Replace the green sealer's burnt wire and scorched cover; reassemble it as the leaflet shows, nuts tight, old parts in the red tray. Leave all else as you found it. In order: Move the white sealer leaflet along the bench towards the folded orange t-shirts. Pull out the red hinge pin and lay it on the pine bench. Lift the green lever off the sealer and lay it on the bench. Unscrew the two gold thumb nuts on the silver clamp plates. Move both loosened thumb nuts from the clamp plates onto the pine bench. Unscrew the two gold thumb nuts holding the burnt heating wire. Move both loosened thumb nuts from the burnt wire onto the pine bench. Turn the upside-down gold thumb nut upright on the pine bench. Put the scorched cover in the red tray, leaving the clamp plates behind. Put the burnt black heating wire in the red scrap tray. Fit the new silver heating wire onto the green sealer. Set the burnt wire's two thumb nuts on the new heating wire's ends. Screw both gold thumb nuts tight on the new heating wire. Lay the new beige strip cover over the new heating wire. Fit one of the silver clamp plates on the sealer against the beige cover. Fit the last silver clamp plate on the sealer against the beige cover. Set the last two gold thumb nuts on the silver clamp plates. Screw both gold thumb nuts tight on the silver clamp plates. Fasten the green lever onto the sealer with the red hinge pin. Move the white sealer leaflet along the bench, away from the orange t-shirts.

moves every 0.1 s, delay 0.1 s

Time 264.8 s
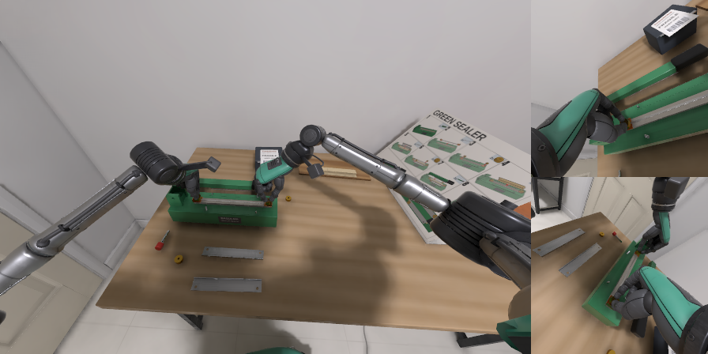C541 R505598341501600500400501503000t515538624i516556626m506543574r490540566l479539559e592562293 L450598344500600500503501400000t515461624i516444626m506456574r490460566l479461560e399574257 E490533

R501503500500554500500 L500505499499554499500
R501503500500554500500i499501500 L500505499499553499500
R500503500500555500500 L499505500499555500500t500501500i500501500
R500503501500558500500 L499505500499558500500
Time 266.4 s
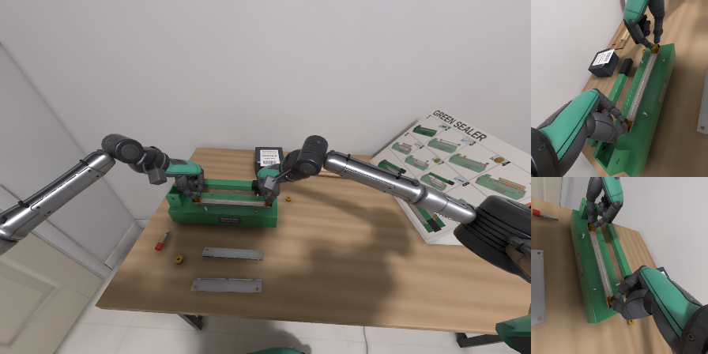C541 R505597340502600500418501557000t515538624i516556625m506543574r490540566l479539559e600557289 L450597344500600499447499415000t515462624i516444626m506456574r490460566l479461560e392566254 E490533

R501498502499448502500 L501500500501448500500
R500499501499446501500 L501499501501445501500
R499499501499442501500 L500500501500441501500
R499500500499438501500e457499525 L500500501500439501500
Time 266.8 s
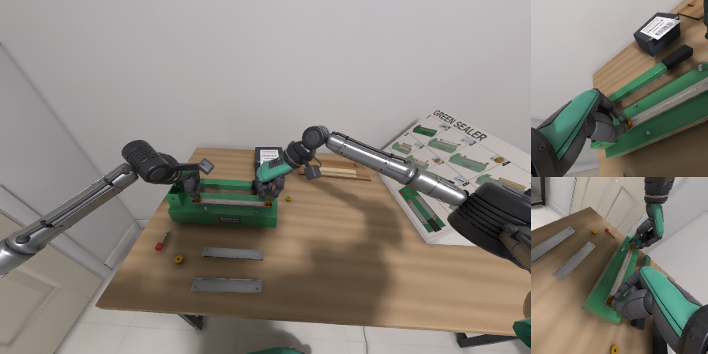C541 R505597340501600501400501494000t515538624i516556625m506543574r490540566l479539559e596556293 L450597344501600500512500401000t515462624i516444626m506456574r490460566l479461560e395569256 E490533

R499500500499437501500 L500500501500438501500
R499501500499453501500 L501501500500453501500
R499505499499477500500 L501505499499477501500
R500506498500509499500 L500506499499509501500e492498496
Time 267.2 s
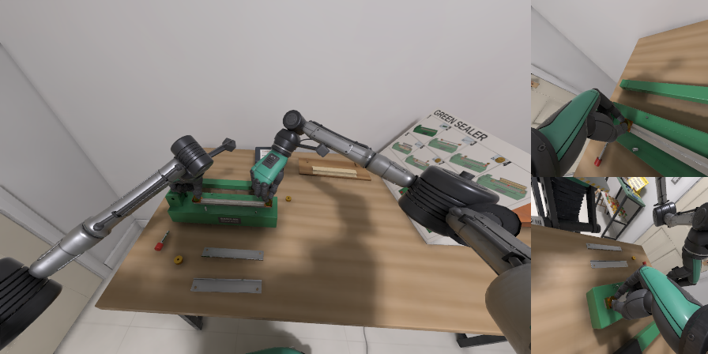C541 R505597340499600500431499428000t515538624i516556625m506543574r490540566l479539559e578555302 L450598344501600501576500435000t515462624i516444626m506456574r490460566l479461560e411574266 E490533

R500504499500539499500 L501505498499539501500i500499500e469494480
R501504500500557499500 L501505498499557501500e461495470
R501504501500562499500 L501505499499562501500e464494468
R501504501500560500500i499502501 L500505499499560500500t499501500
